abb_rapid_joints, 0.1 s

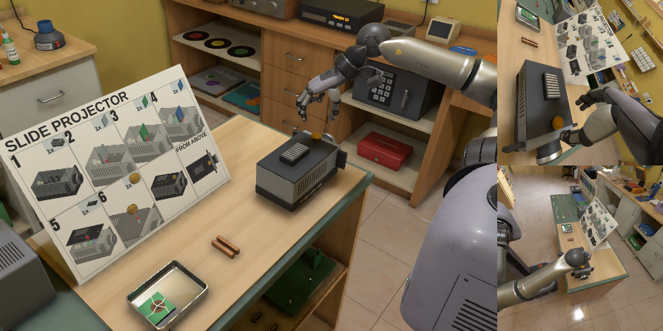R joints 153 95 37 103 102 67 157, 449 -355 974, 0 0 -100, 85 53 0, 50, tips 13 8 104, 20 71 105, 5 71 106, -9 34 55. Torso joints 737. Base. Camera 101 423 1483, 45 -65 -62, -82 -57 0
MoveAbsJ [153.5,95.0,37.5,103.3,102.1,67.3,156.8], vmax, fine, tool0;
g_MoveTo 50.1;
Set_thumb [13.1,7.9,104.4];
Set_index [20.3,70.6,105.2];
Set_middle [4.9,70.6,105.7];
Set_ring [-8.7,33.9,55.4];
Set_torso [737.3];
Set_base [0.0,0.0,0.0];

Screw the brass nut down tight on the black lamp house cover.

MoveAbsJ [154.2,94.3,38.4,102.8,103.1,68.9,156.9], vmax, fine, tool0;
g_MoveTo 50.3;
Set_thumb [12.2,8.0,104.4];
Set_index [20.3,70.8,105.2];
Set_middle [5.0,70.7,105.7];
Set_ring [-8.8,33.9,55.7];
Set_base [0.0,0.1,0.0];
